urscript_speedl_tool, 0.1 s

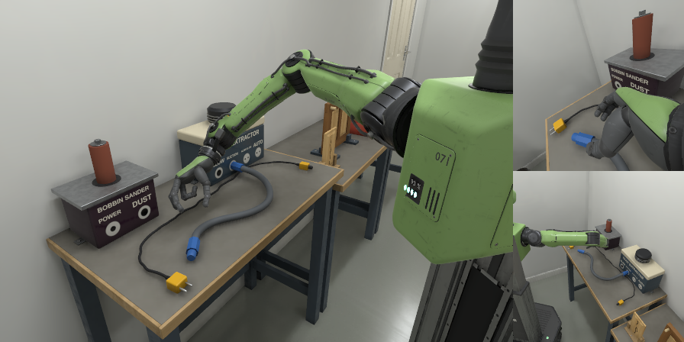R -171 452 742, 17 69 -71, -98 12 -13, 50, tips 15 14 124, 24 79 125, 6 79 125, -10 40 66. Base. Camera 556, 0 43 90, 100 1 0

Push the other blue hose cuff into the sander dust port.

speedl(in_tool([-0.077, 0.003, 0.076, 0.00, 0.00, 0.00]), a=5)
rq_move(121)
set_thumb([0.000, 0.000, 0.000])
set_index([0.000, 0.000, 0.000])
set_middle([0.000, 0.000, 0.000])
set_ring([0.000, 0.000, 0.000])
set_base([0.000, 0.000, 0.00])
